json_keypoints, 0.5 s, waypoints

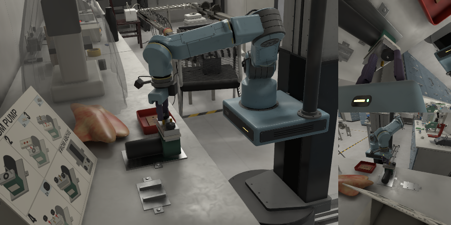R 529 265 121, -1 2 -100, -55 -84 -1, 40. Camera 754 1292 570, -21 -89 -40, -96 26 -8
{"arm": {"points": [530.0, 262.9, 240.8, 545.9, 289.8, 121.1, 512.8, 239.6, 120.5]}}

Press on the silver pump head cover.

{"arm": {"points": [538.2, 258.7, 255.8, 535.0, 289.8, 136.1, 538.4, 229.8, 135.5]}}
